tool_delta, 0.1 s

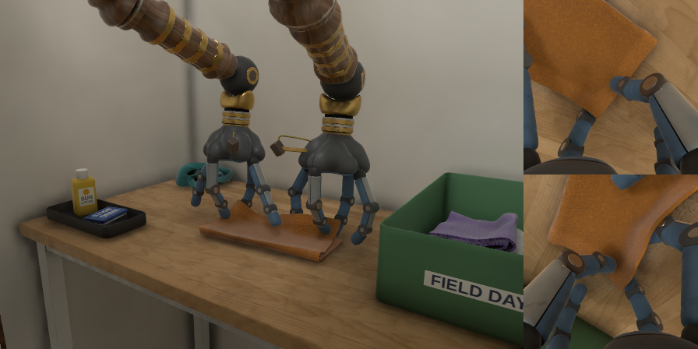R 125 306 792, -9 99 -13, 68 16 72, 11, tips 0 -4 174, 59 0 179, 0 27 181, -65 0 179. L -68 304 890, -8 99 -13, -68 -15 -72, 20, tips 0 12 179, 129 0 171, 0 -28 180, -116 0 177. Base. Camera 339, 0 25 97, 100 0 0

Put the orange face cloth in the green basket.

R502509488500500500502t500499501i499500500m500503500r500500500 L495488481500500500501i500500500m500499500r500500500 B500500500
